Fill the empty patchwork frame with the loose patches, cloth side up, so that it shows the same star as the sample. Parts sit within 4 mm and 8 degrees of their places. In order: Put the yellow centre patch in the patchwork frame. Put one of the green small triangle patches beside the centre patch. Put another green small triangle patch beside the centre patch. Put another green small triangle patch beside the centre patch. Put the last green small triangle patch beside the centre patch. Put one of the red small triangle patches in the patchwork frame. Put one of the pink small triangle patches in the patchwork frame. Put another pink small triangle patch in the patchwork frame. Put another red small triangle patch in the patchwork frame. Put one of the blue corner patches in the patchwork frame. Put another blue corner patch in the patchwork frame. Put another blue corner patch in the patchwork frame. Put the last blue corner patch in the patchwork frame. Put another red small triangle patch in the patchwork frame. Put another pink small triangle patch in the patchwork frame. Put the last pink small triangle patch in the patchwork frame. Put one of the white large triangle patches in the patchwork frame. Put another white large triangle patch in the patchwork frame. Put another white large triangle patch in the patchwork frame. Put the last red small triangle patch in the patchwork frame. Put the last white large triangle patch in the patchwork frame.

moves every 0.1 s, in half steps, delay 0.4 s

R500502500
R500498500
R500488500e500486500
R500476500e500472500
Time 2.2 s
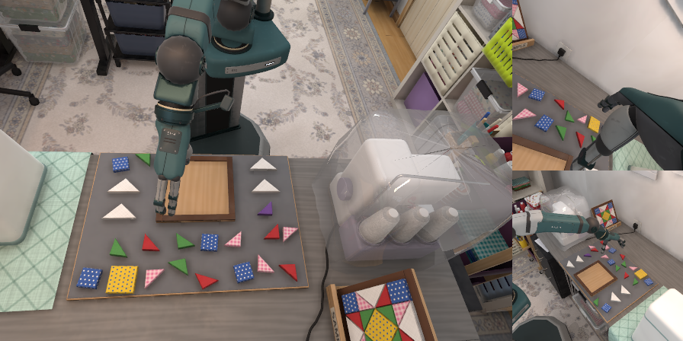C555 R480638331500600500484500401096t515488623i521606624m504606625e495561444

R500464500e500462500
R500456500e501458503
R500450500e501456503
R500452500e501456503
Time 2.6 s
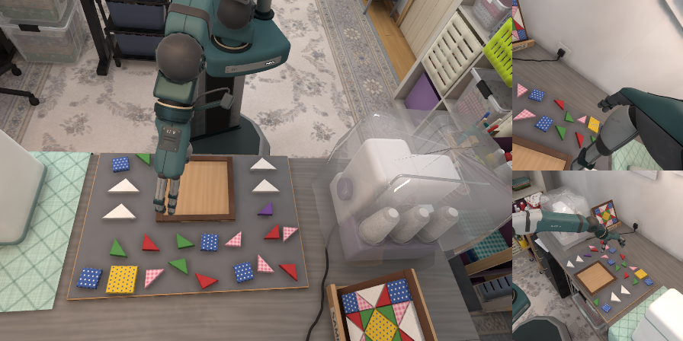C555 R480637331500600500484500401096t515488623i521606624m504606625e495560444

R500460500e500458500
R500462500e500458500
R500462500e500458500
R500460500e500458500
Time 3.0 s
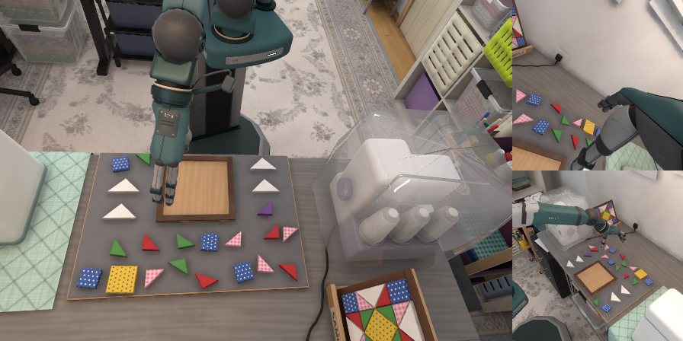C555 R480625331500600500484500401096t515488623i521606624m504606625e495552445

R500460500e500458500
R500462500e500458500
R500462500e500458500
R500462500e500458500
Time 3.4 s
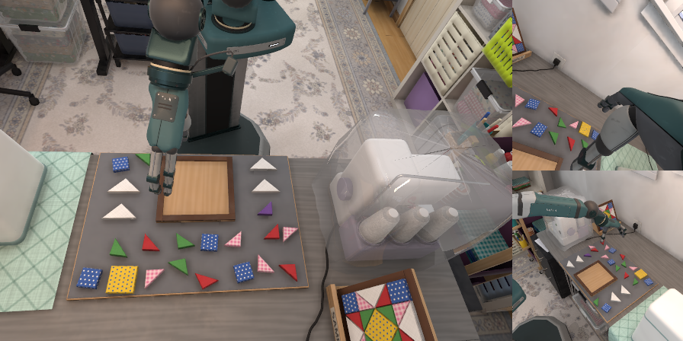C555 R480616331500600500484500401096t515488623i521606624m504606625e495543445

R500460500e500458500
R500460500e500458500
R500466500e500458500
R500480500e499466497
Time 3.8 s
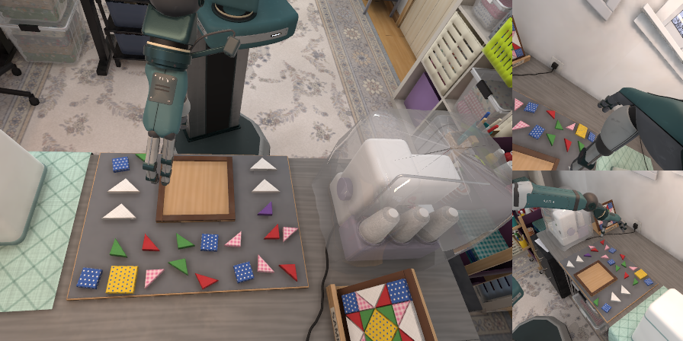C555 R480607331500600500484500401096t515488623i521606624m504606625e495534445

R500494500
hold
hold
hold
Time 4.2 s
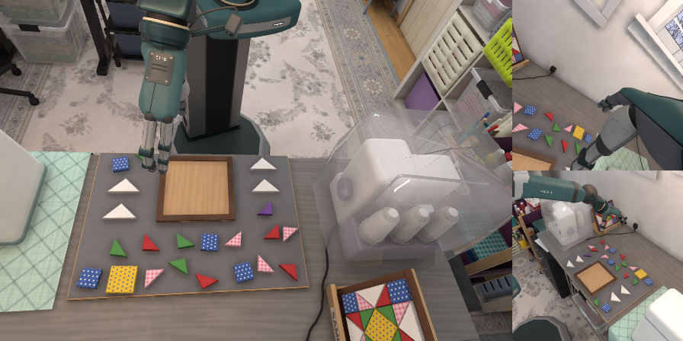C555 R480599331500600500484500401096t515488623i521606624m504606625e495525445

hold
R515500509500498500500
R534500521500494500500
R557498534500490500500
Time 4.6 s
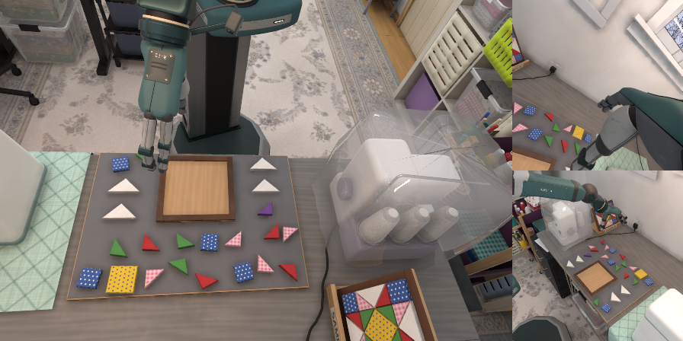C555 R480599331500600500484500401096t515488623i521606624m504606625e495523444

R573498541502488501500
R591500550503484499500
R603500558503480499500
R609498560502480501500
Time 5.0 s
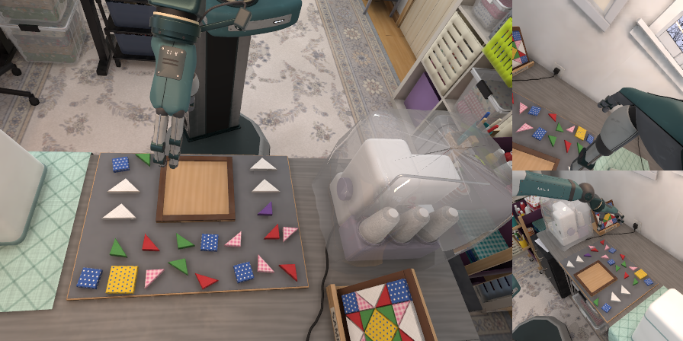C555 R483599333500600500486500401096t515488623i521606624m504606625e496521446

R609496560501478498500
R611498559501478498500
R612498562503476499500
R612498562503474499500
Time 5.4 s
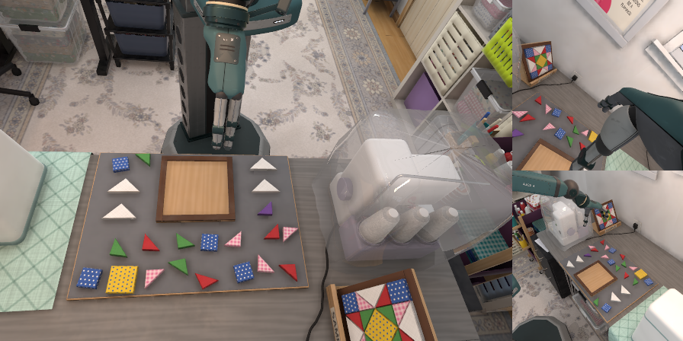C555 R504598345499600501500501400096t515488623i521606624m504606625e501517456

R612498562501474498500
R612498562501474498500
R612496562501474498500
R603496558499476497500
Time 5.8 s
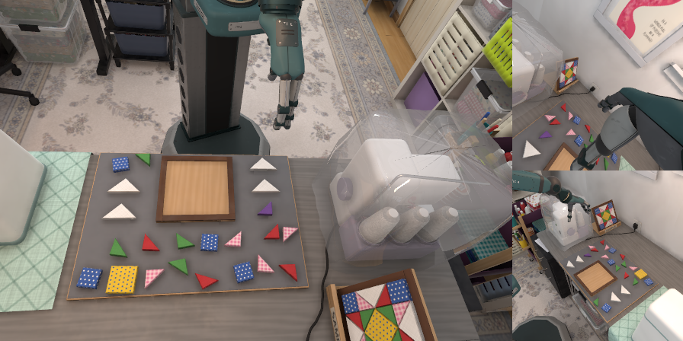C555 R524597357499600501515501401096t515488623i521606624m504606625e504514466

R591498552499478497500
R571500542501482498500
R553500529501488498500
R530500516501494498500
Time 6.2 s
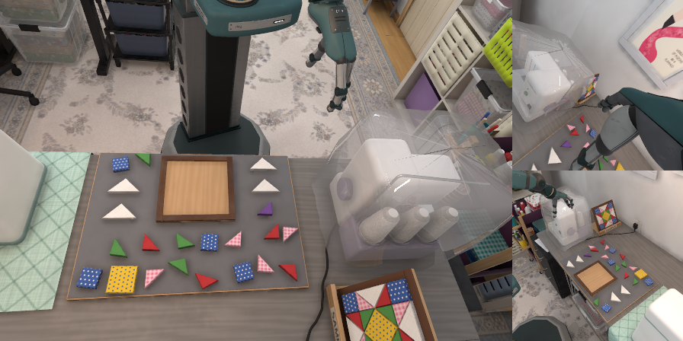C555 R548596371499600500536501407096t515488623i521606624m504606625e506512473

hold
hold
R504502500
hold
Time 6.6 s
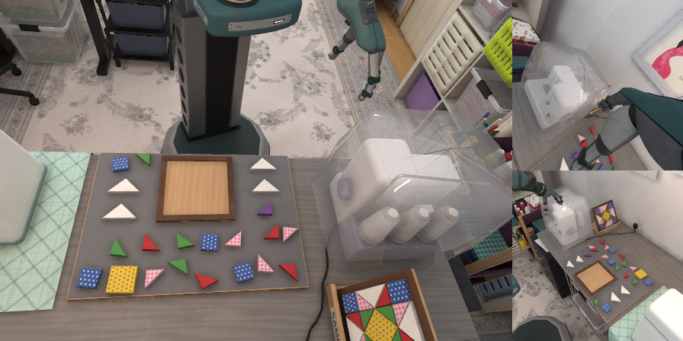C555 R561596378500600500546500411096t515488623i521606624m504606625e507512476

hold
hold
hold
hold
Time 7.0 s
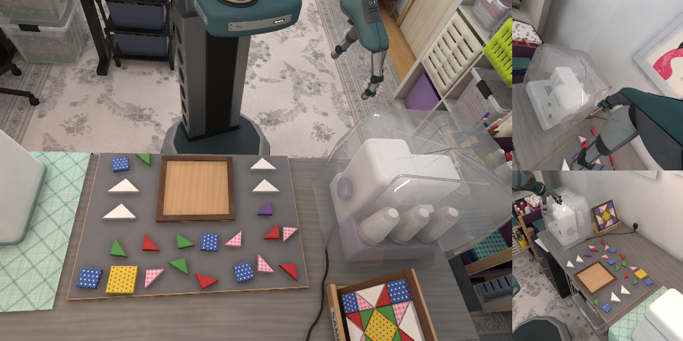C555 R562596379500600500546500411096t515488623i521606624m504606625e507512476

R498504499
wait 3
B498500496
B493500485
B485500468
B478501452
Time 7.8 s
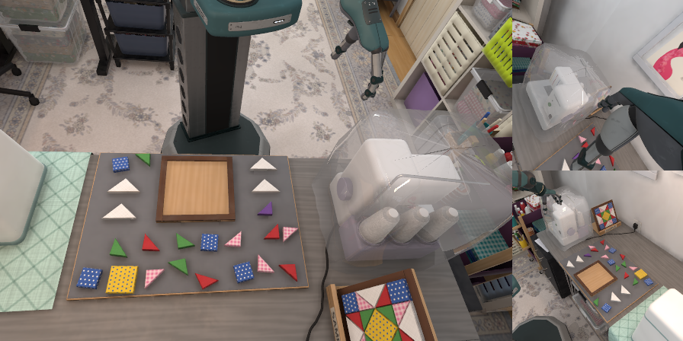C555 R562596379500600500546500411096t515488623i521606624m504606625e507512476

R496500503 B473501440
B469502433
R498502499 B467502430
B468502433
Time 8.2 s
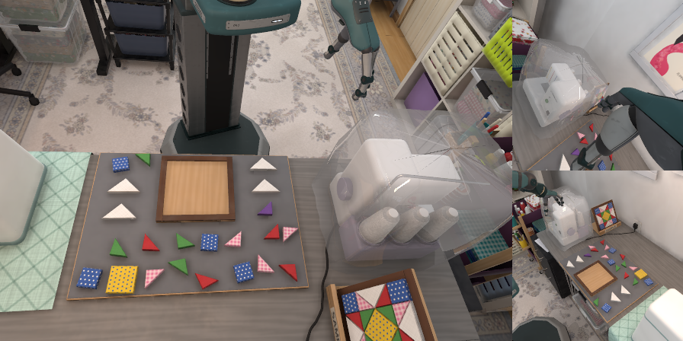C555 R555596378500600500542500409096t515488623i521606624m504606625e505512478

R500502500 B472502439
B477501450
B483501465
R501502498 B490500480
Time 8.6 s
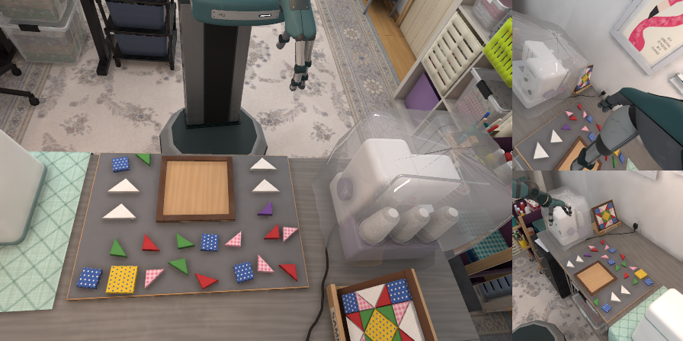C555 R526596381500600500524500403096t515488623i521606624m504606625e496512488

R501502498 B500500489
R503504499 B513500483
R499504497 B527500465
B537499448
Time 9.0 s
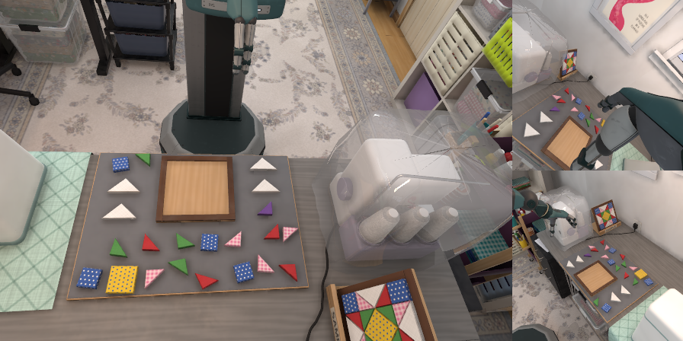C555 R504596388500600500509500400096t515488623i521606624m504606625e490512498

B543498438
R498504499500500500500 B545498437
R498502499 B541498443
B532499455
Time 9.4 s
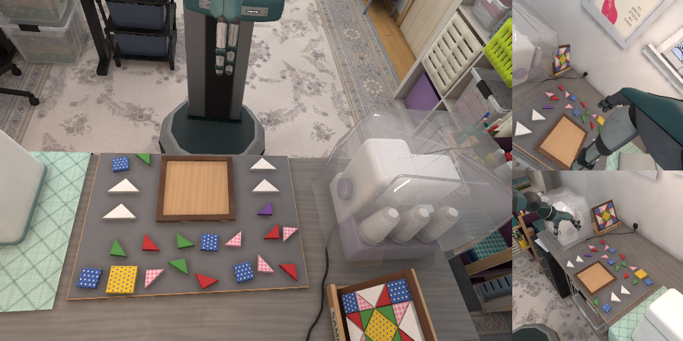C555 R496596383500600500503500400096t515488623i521606624m504606625e489512494

R501500503 B520499472
hold
R505500504
hold
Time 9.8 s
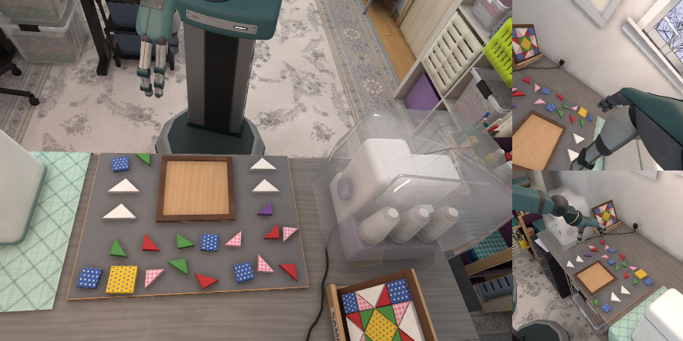C555 R469596364500600500485500401096t515488623i521606624m504606625e483512476

hold
hold
hold
hold
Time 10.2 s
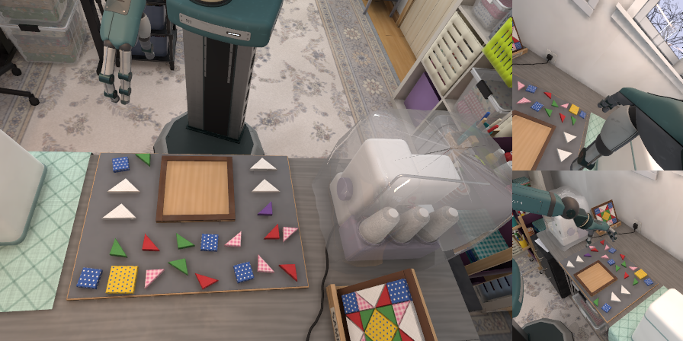C555 R461596361500600500480500402096t515488623i521606624m504606625e480512471

hold
hold
Ri499500500m500496500
Ri497500500m500476497
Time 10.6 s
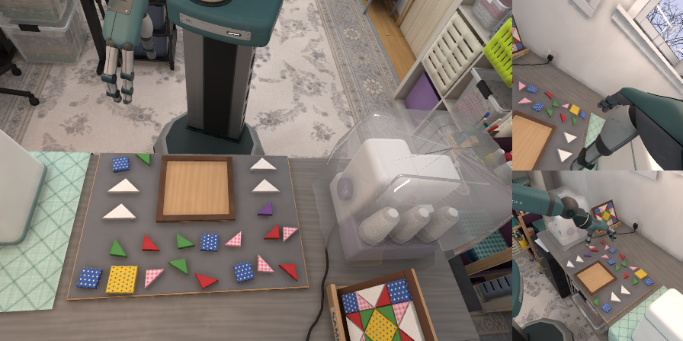C555 R462596361500600500480500402096t515488623i521606624m504606625e480512471

Ri496500500m501450480
Ri496500500m502446456
Ri497500500m501468458
Rm501489475
hold
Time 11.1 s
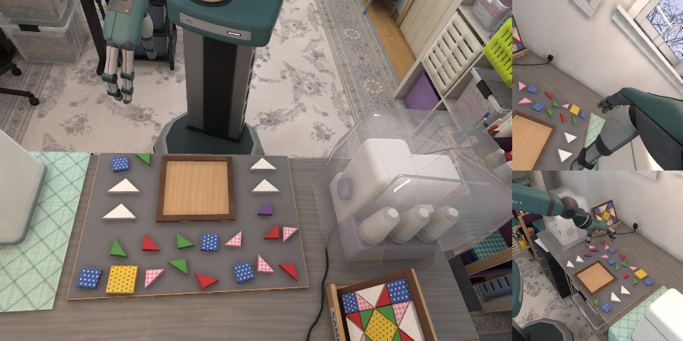C555 R462596361500600500480500402096t515488623i521606624m504603625e480512471

Rm501499495
hold
Rm500500497
hold
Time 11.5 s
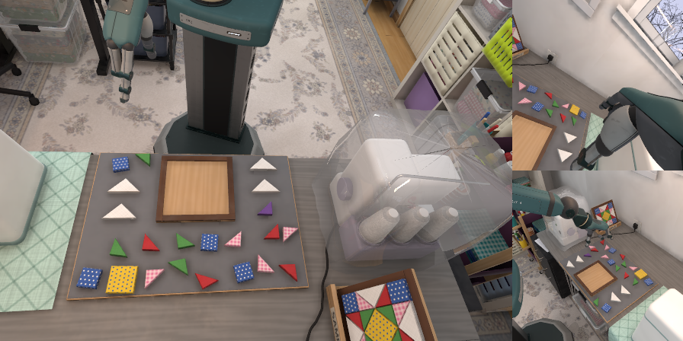C555 R462596361500600500480500402072t515488623i516605624m506545580e480512471

hold
hold
R497514488t500502501i500497501
R495530473t500512501i500487501
R491550454
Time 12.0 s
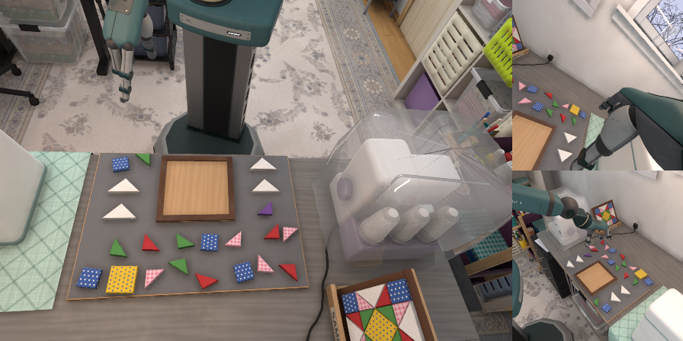C555 R462596361500600500480500402071t515488623i516604624m506544574e480512471

R489566439t500512501i500496500
R488580428t500504500i500501500
R487588421t500504501i500490501m500500499
R486592418t500501499i500497499m500500501
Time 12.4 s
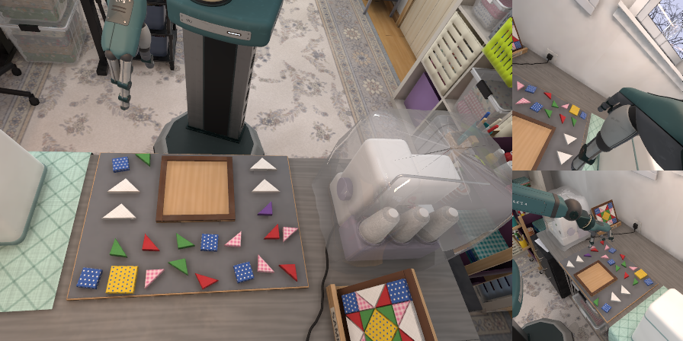C555 R461600357500600500480500402061t515493624i516594626m506544574e480513467

R484594417t500508500i500493500m500500499
R484596417t501524498i501479499m500500497
R485598420t500498499i500501500m501500500
R487598421i500511499m500500502
